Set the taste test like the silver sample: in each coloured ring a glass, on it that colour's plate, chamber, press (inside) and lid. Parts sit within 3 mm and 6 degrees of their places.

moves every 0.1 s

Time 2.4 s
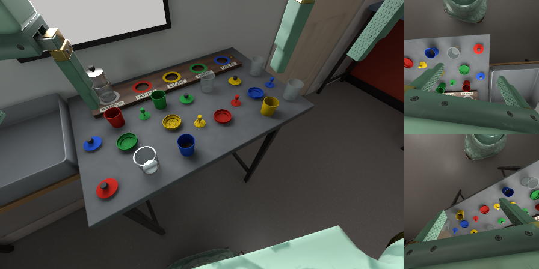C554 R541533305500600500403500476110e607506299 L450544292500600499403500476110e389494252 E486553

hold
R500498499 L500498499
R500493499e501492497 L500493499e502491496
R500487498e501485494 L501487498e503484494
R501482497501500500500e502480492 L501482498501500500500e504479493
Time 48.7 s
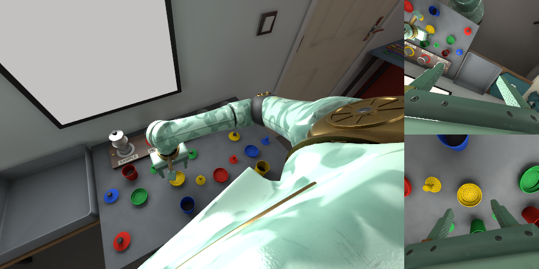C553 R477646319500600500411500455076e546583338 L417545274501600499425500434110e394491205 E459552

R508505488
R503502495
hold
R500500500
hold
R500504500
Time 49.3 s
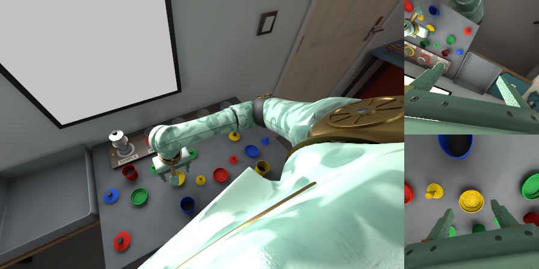C553 R478647317500600500411500455076e547584337 L417545274501600499425500434110e394491205 E459552

R500512501
R501519501
R500522501
R500519500
R501512500
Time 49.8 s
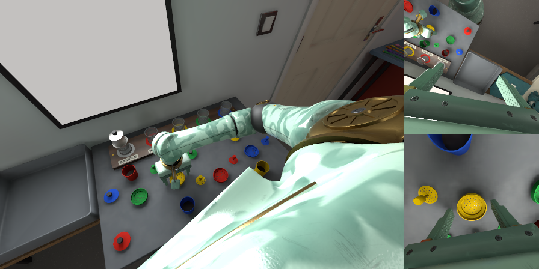C553 R478656317500600499411500455076e547588334 L417545274501600499425500434110e394491205 E459552

R501505500
hold
hold
R500500499500500500477
hold
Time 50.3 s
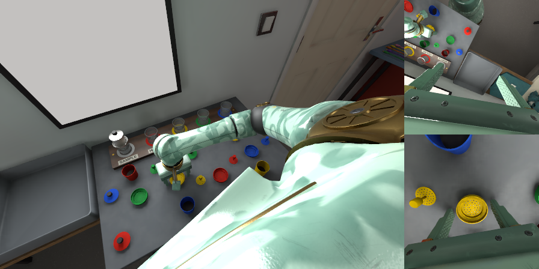C553 R478658317500600499411500455060e548588333 L417545274501600499425500434110e394491205 E459552

R500500500
hold
hold
R500499500500500500492
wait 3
R500492502
R500482505
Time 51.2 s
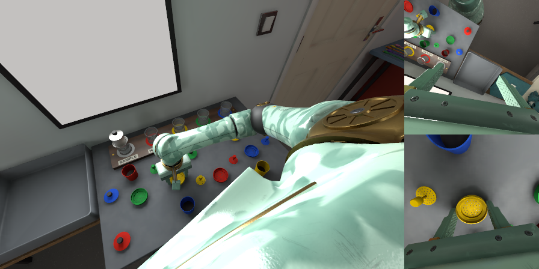C553 R478656318500600500411500455058e548588334 L417545274501600499425500434110e394491205 E459552

R500471516
R499464529
R498468540
R498476548
R498483553
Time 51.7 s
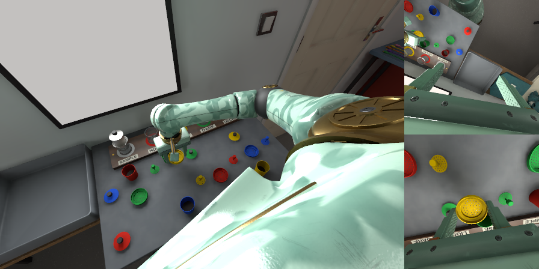C553 R478641335500600499411500455058e549578341 L417545274501600499425500434110e394491205 E459552

R498488554501500500500
R498490555e494494504
R498491555
R498492554
R498493551
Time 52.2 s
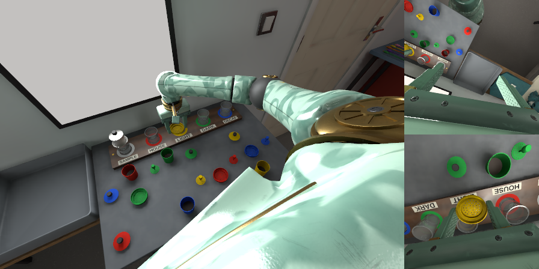C553 R476635365500600499411500455058e545573343 L417545274501600499425500434110e394491205 E459552

R498495538
R499497524
R500499511
hold
R500500500
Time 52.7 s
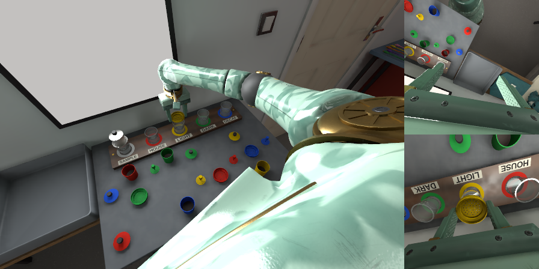C553 R476634377500600500411500455058e540571344 L417545274501600499425500434110e394491205 E459552

R500500500
hold
R500500500
R500505499
R500510499
R500513500
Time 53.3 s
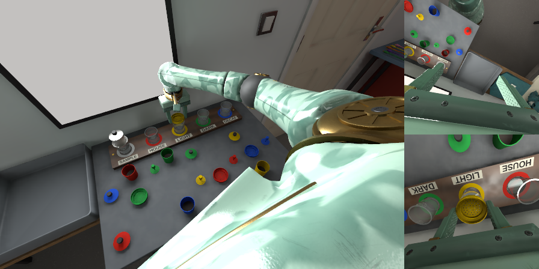C553 R476637377500600500411500455058e539572344 L417545274501600499425500434110e394491205 E459552

R500513500
R500509499
R501505499
hold
hold
hold
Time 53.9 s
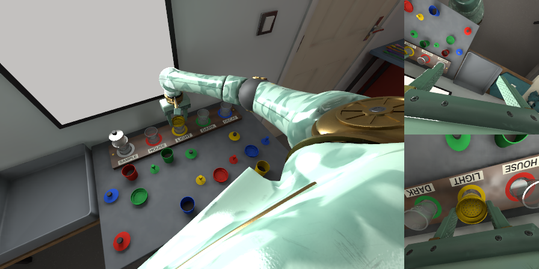C553 R476641377500600500411500455058e538574342 L417545274501600499425500434110e394491205 E459552

R500500500500500500514
hold
hold
hold
R501495499
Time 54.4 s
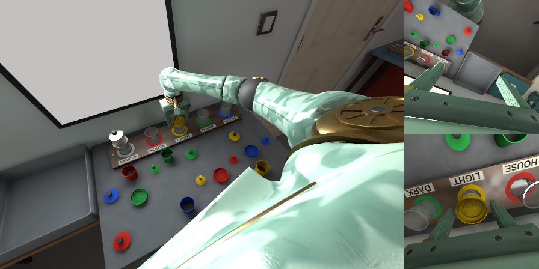C553 R476641377500600500411500455072e538574342 L417545274501600499425500434110e394491205 E459552

R501487498
R507483492
R515485481500498500500
R524492470500497500503
R531497461500496500500
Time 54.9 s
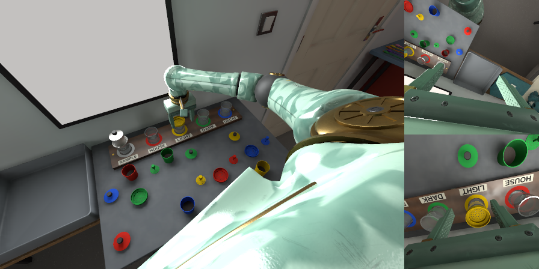C553 R484634367500600501412500452075e549572344 L417545274501600499425500434110e394491205 E459552

R535501456500495500500
R536504455499495500500
R536507455499496500500
R535509455499496500500
R534512456499495499500
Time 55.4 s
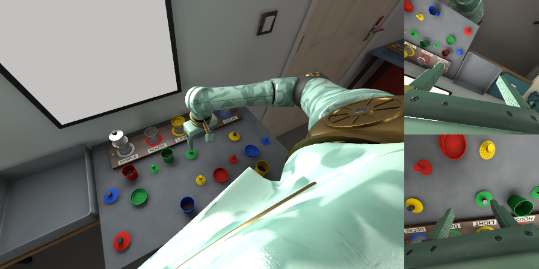C553 R502637343499600501417500445075e572569340 L417545274501600499425500434110e394491205 E459552

R534514457499495499500
R534515457499495500500
R532516459499496500500
R527514466499497500500
R519510476500497500500
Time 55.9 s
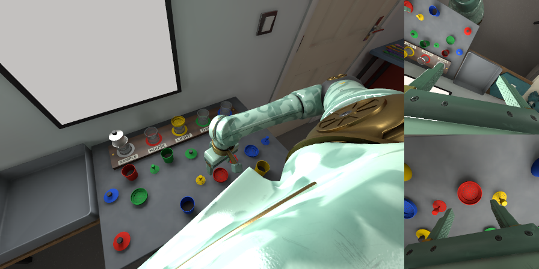C553 R519645323499600500421500438075e586567334 L417545274501600499425500434110e394491205 E459552

R510506486
R504502495
hold
R500500500
hold
R500504500
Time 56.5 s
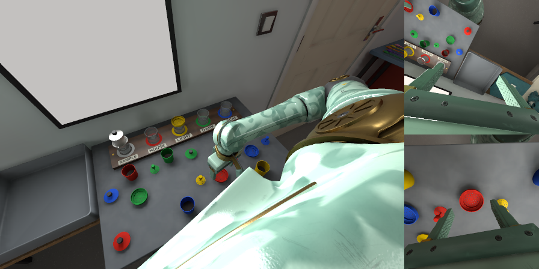C553 R521646320499600501422500438075e588567333 L417545274501600499425500434110e394491205 E459552

R500513500
R500520501
R500523501
R500519500
R500512499500500500500
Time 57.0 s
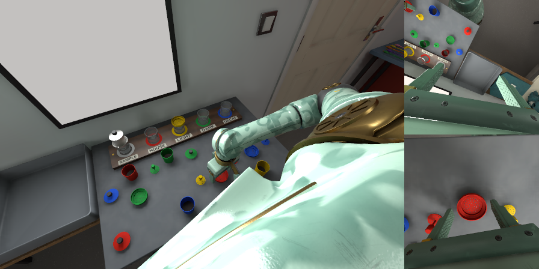C553 R520656320500600500422500438075e586572332 L417545274501600499425500434110e394491205 E459552

R500505500
R500501500
hold
R500500500500500500478
hold
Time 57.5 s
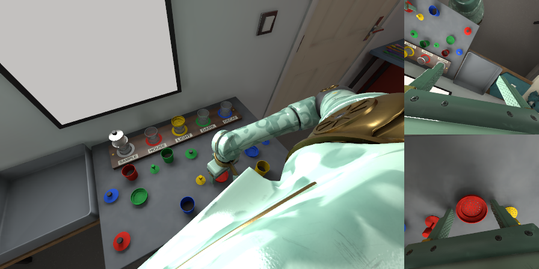C553 R520657321500600500422500438061e586573331 L417545274501600499425500434110e394491205 E459552

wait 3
R500499499500500500492
hold
hold
R500500500
R500499500
R499492501
R496483502
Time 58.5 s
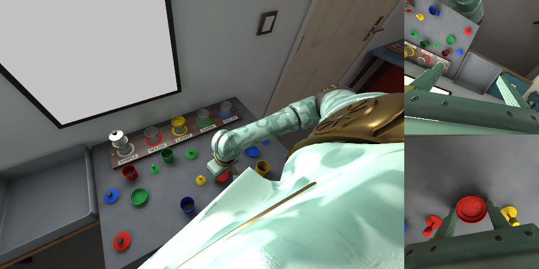C553 R520656321500600500422500438058e586572332 L417545274501600499425500434110e394491205 E459552

R487474507500501500500
R475469514500502500500
R464475521500503500500
R456484526500504500500
R453488527500504500500
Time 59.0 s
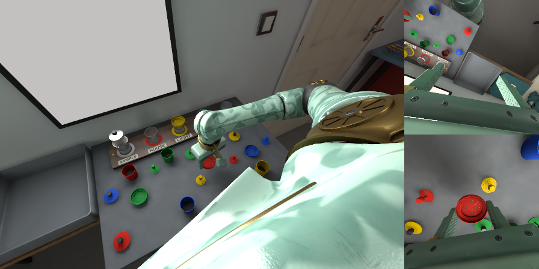C553 R505643330500600500419500441058e575573337 L417545274501600499425500434110e394491205 E459552

R453488527500504500500
R453488527500504500500
R452489527500504500500
R453489527500504501500
R453489528501504501500
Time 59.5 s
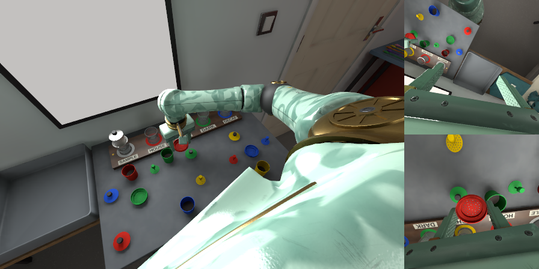C553 R479637345500600499415500447058e551576341 L417545274501600499425500434110e394491205 E459552

R453491528501504501500
R453493527501504500500
R454495527501504500500
R457497526501503501500
R468498519501502501500
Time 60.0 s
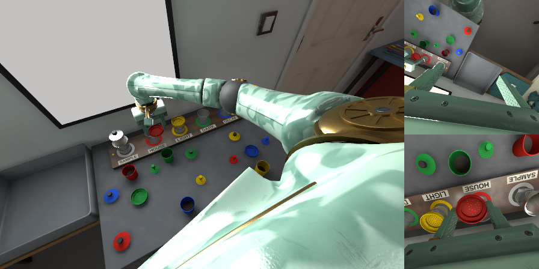C553 R454634360501600499411500454058e522573339 L417545274501600499425500434110e394491205 E459552

R480499512501502501500
R491500506
R498501502
R501501501501500500500
R501500500
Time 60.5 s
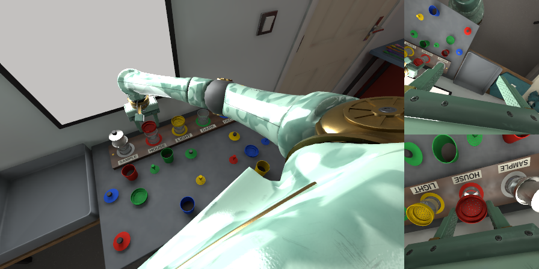C553 R448634363500600500411500455058e515571337 L417545274501600499425500434110e394491205 E459552

hold
R500501500
R500506500
R500511500
R500513500
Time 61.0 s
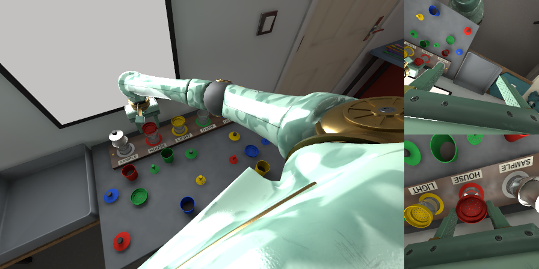C553 R448637363500600500411500455058e514572336 L417545274501600499425500434110e394491205 E459552

R500512500
R501508500
R501505500
hold
R500500499
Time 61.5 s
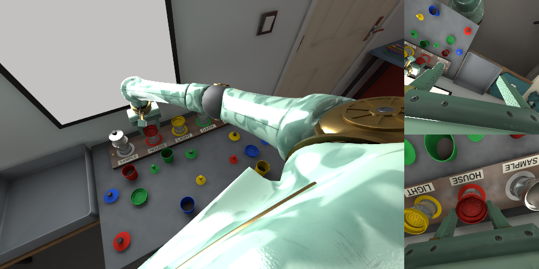C553 R448641364500600500411500455058e513573335 L417545274501600499425500434110e394491205 E459552

hold
hold
R500500500500500500514
hold
hold
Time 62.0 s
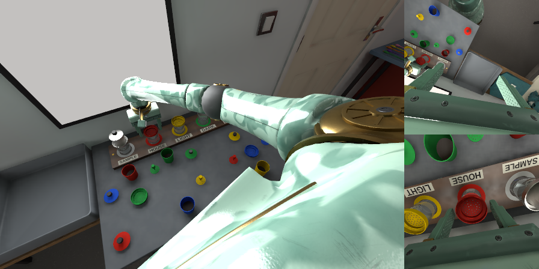C553 R448641363500600500411500455072e513573335 L417545274501600499425500434110e394491205 E459552

hold
R501498499
R501491499
R500485497
R499483489
R499485478500500500504
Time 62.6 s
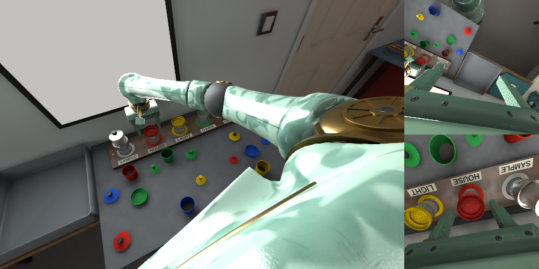C553 R448636361500600500411500455072e515573336 L417545274501600499425500434110e394491205 E459552

R499492463
R499500452
R499506447
R498510446
R498512447
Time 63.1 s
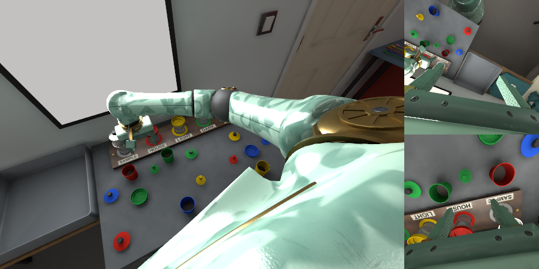C553 R447636337500600501411500455076e519578335 L417545274501600499425500434110e394491205 E459552

R498513447
R498514448
R499517449
R499521453
R499523458
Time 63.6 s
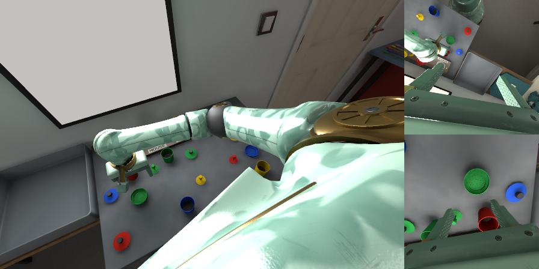C553 R446645309500600500411500455076e515585328 L417545274501600499425500434110e394491205 E459552

R499519470
R499512482
R500505492
R500501498
hold
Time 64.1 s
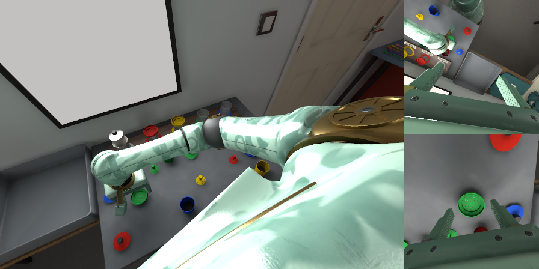C553 R445651300500600500411500455076e513589323 L417545274501600499425500434110e394491205 E459552

hold
R501505501
R501510501
R501512501
R501510501500499500500
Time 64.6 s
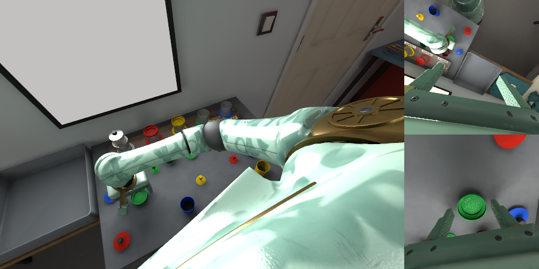C553 R446655300500600500411500455076e514590322 L417545274501600499425500434110e394491205 E459552

R500507500
R500504500
R500502500
hold
hold
R501500500500500500477
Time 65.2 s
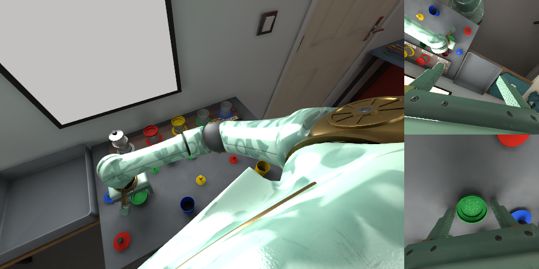C553 R445657300500600500411500454076e514591321 L417545274501600499425500434110e394491205 E459552

hold
hold
R500499499
hold
hold
R500500500500500500490
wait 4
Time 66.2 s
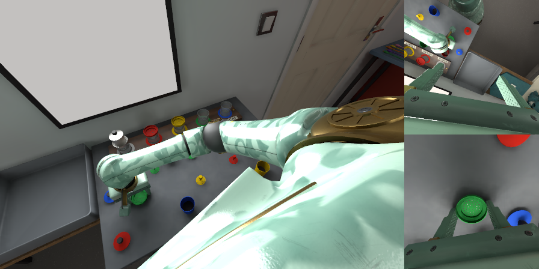C553 R445657300500600500411500454059e514591321 L417545274501600499425500434110e394491205 E459552

R502492502
R505484506
R512478518
R519475531
R525476538
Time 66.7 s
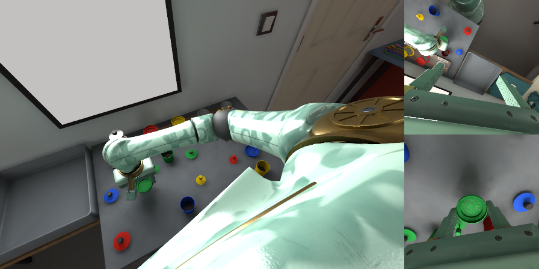C553 R452647310499600500411500454059e520587328 L417545274501600499425500434110e394491205 E459552

R527479541
R528483543
R529486545500501500500
R529488545
R529489545
